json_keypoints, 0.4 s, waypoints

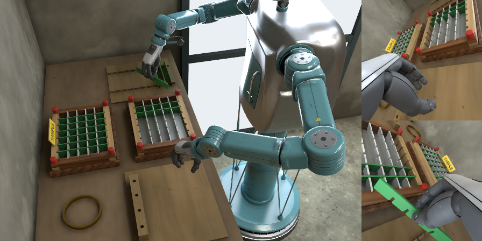R 505 -195 121, 2 -1 -100, 73 69 1, 2, tips 15 38 124, 21 55 126, 4 55 125. L 413 333 138, 0 0 -100, -74 68 0, 33, tips 15 -23 124, 21 -71 125, 4 -71 126. Base. Camera 507 1091 1065, -7 -72 -69, -100 10 0
{"right": {"points": [503.0, -194.0, 241.0, 497.3, -202.5, 120.9, 513.1, -187.6, 121.1], "thumb": [14.9, 38.3, 124.4], "index": [21.1, 54.7, 125.7], "middle": [4.2, 55.1, 125.2]}, "left": {"points": [413.8, 333.4, 258.2, 393.8, 351.4, 138.3, 433.1, 315.3, 138.2], "thumb": [15.5, -22.5, 124.4], "index": [21.3, -70.7, 125.2], "middle": [3.6, -70.9, 125.7]}, "base": [0.0, 0.0, 0.000]}

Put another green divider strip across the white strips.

{"right": {"points": [494.1, -119.3, 241.0, 493.9, -128.8, 121.0, 501.0, -110.1, 121.2], "thumb": [14.9, 40.8, 123.8], "index": [20.9, 53.4, 124.6], "middle": [4.2, 54.2, 124.9]}, "left": {"points": [413.8, 333.5, 258.2, 393.6, 351.6, 138.3, 433.2, 315.2, 138.2], "thumb": [15.5, -22.6, 124.4], "index": [21.3, -70.8, 125.2], "middle": [3.6, -71.0, 125.6]}, "base": [0.0, -0.1, 0.000]}
